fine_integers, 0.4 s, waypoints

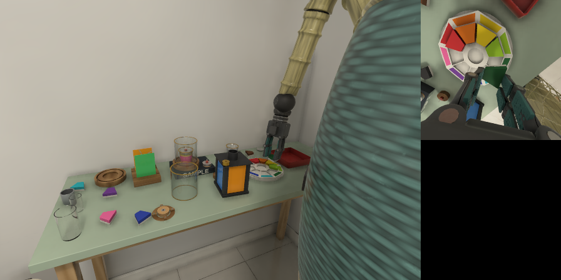R 402 -484 110, 3 18 -98, -98 19 0, 37. Base. Camera 167 350 474, 53 -77 -35, -82 -57 2
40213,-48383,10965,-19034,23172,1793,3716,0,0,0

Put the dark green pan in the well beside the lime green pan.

39883,-48565,6821,-18700,23509,1628,3128,-3,0,1
